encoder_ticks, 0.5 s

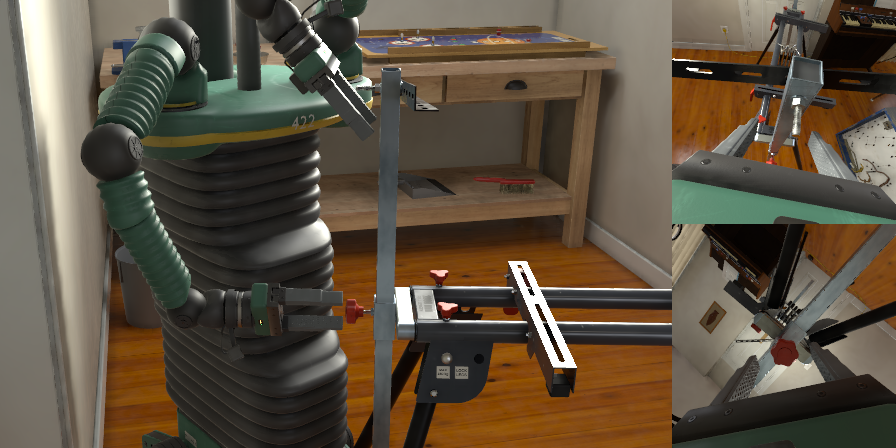R joints 51 106 16 92 81 71 110, 452 -122 821, 66 75 0, -44 39 -81, 80. L joints -20 47 54 84 108 -94 129, 479 -85 1154, 46 46 -76, 71 -71 0, 80. Torso joints 738. Camera 1487 -1000 1488, -71 61 -35, 65 76 1
2632,3259,2230,3092,2965,2856,3303,80,1822,2580,2665,2998,3278,974,3516,80,738

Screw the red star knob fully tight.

2685,3238,2164,3105,2913,2909,3313,80,1864,2533,2763,3201,3283,1080,3545,80,737
